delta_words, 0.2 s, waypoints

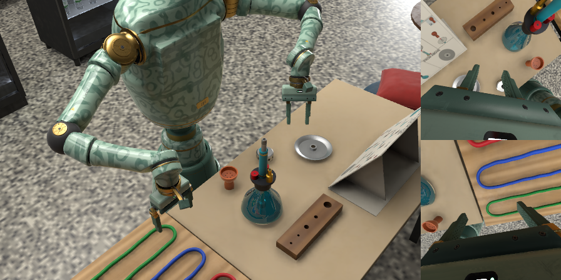R -165 999 794, 0 100 0, -70 0 -72, 110. L 243 953 1146, -3 92 -40, -100 0 8, 51. Base. Camera 1213, -4 67 74, 100 6 0

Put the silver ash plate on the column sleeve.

R down 1 L right 30 down 30 away 40 tipaway 4 B500500501
